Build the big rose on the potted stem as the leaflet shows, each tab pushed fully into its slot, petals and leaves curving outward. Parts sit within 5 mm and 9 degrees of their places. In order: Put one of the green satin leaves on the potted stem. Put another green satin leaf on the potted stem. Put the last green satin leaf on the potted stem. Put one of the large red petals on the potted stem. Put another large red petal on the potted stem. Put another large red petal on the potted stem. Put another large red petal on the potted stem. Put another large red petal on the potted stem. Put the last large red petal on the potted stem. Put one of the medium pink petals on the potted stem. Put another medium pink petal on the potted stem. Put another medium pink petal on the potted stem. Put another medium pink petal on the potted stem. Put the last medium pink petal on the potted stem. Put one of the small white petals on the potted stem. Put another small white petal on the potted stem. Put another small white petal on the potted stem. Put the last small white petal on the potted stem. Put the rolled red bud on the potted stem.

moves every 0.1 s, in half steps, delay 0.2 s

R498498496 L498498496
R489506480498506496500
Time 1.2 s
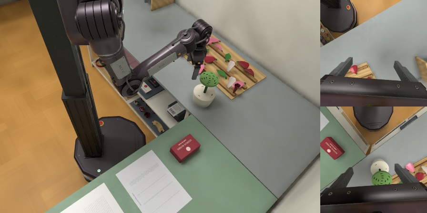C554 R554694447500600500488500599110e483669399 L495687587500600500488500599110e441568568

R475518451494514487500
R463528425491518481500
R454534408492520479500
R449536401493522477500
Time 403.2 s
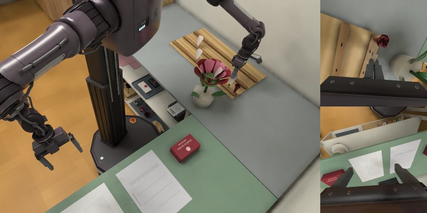C554 R430717340536591478582481554110e426592321 L626742484484595475440470426002e577634513

hold
hold
L494468499500498500500
L487434495501494498500
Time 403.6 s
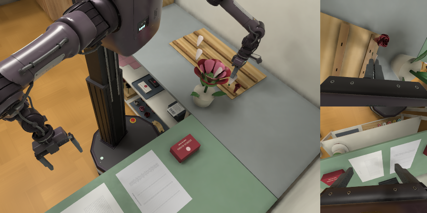C554 R430717340536591478582481554110e426592321 L626742484484595475440470426002e576634513

L476410493501492498500
L469396489500488500500
L465392484500486500500
L460396481503484499500
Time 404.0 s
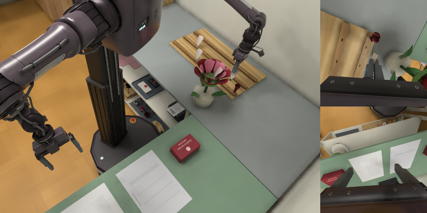C554 R430717340536591478582481554110e426592321 L623727482486596475444472422002e573628525

L456398477503482499500
L451400476502480501500
L448404474503478499500
L442408473503476499500
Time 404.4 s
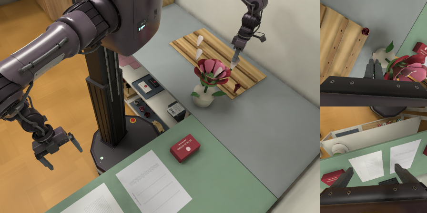C554 R430717340536591478582481554110e426592321 L614703478491597476455474415002e567615538

L432418470503472499500
L425434466505468499500
L420470463505466499500
L421514461504466498500
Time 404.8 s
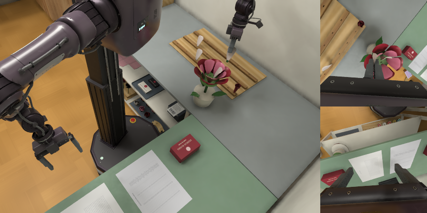C554 R430717340536591478582481554110e426592321 L600684472497597477473478406002e560603545

L438560471503474499500
L462586482502484501500
L482580494500492500500
L493560500501496498500
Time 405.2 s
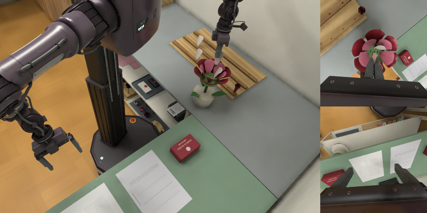C554 R429717340536591478582481554110e426592321 L585691465503598481493481402002e560603546

L496532502
hold
hold
L499498502
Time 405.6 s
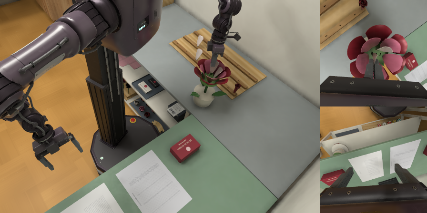C554 R430717340536591478582481554110e426592321 L584702464504598482496482402002e562609544

hold
hold
L501500503
L501500503
hold
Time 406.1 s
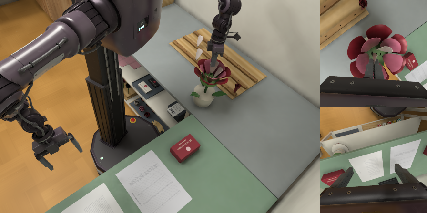C554 R430717340536591478582481554110e426592321 L584702464504598482496482402002e561609544

hold
L497502501499500502500
L497506501
hold
L499502502498500499500
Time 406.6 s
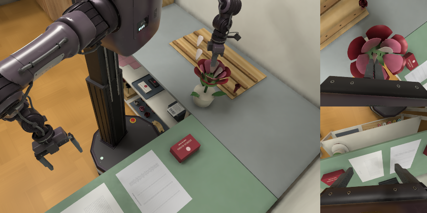C554 R430717340536591478582481554110e426592321 L584702464503598481496482402002e561609544

L499508502
L496516502
L497520501
L499518502
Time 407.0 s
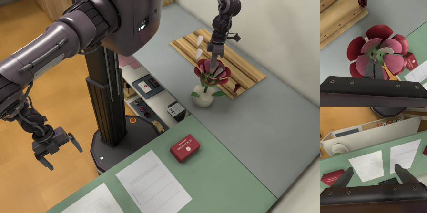C554 R430717340536591478582481554110e426592321 L584704464503598481496481402002e561609544

L501512503
hold
hold
hold
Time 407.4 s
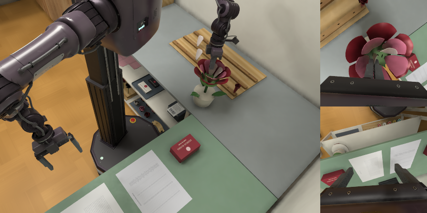C554 R430717340536591478582481554110e426592321 L583707464503598481496481402002e562610543

L499500502500500500525
hold
L499498502
hold
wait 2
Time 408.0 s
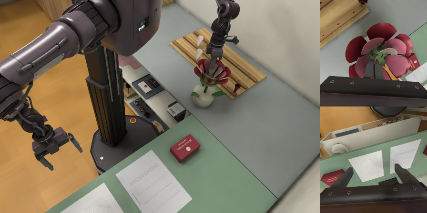C554 R430717340536591478582481554110e426592321 L584707464503598481496481402009e562610543

L499496502
L497480505
L497462510
L496456511
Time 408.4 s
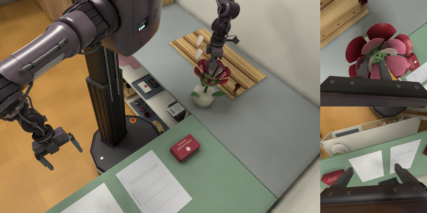C554 R430717340536591478582481554110e426592321 L584706464503598481496481402027e562610543

L495460509
L497476505
L501492503
hold
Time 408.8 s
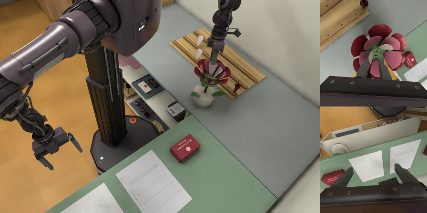C554 R430717340536591478582481554110e426592321 L583698466503598481496481402027e560605546

hold
B499500500
B491504500
B478509500
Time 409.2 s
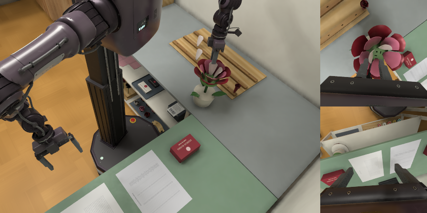C554 R430717340536591478582481554110e426592321 L583697466503598481496481402027e560604546

B468513500
B466513500
B474510500
hold
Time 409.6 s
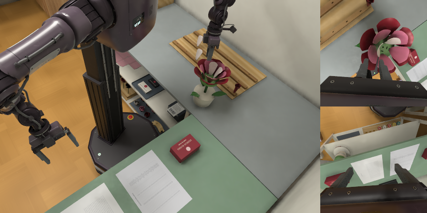C554 R423717348536591478582481554110e420593328 L577697474503598481496481402027e554603553

hold
hold
hold
hold
